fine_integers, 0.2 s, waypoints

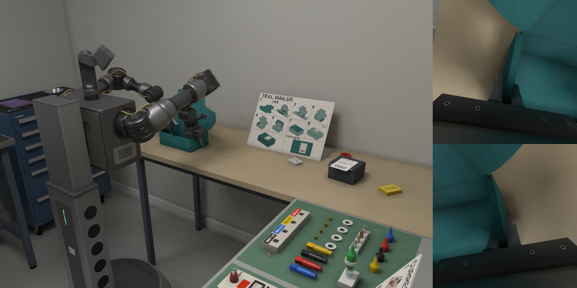R 585 -124 875, 41 -2 -91, -4 -100 0, 10. L 592 100 876, 40 -2 -92, -3 -100 0, 9. Base. Camera -850 -1339 1607, 74 57 -37, 60 -80 -3
58528,-12445,87526,30639,-530,6489,987,59178,10042,87577,30651,-430,6424,946,0,0,0

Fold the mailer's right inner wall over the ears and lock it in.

58879,-12283,85425,30532,-578,7113,743,59469,10097,86792,30535,-466,7018,742,-5,0,3
